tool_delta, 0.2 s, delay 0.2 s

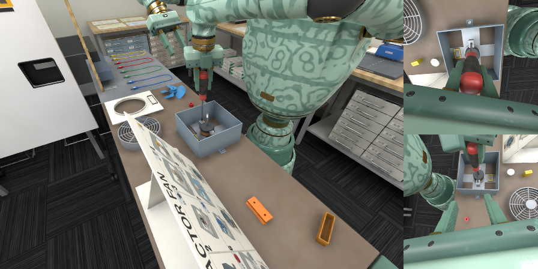R -87 214 691, 46 76 -45, -70 1 -71, 50. L 2 290 564, -2 100 1, 98 1 21, 29. Base. Camera 491, -1 67 74, 100 1 0

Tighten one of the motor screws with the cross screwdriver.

R500500500 L501495502499500562491 B500500500
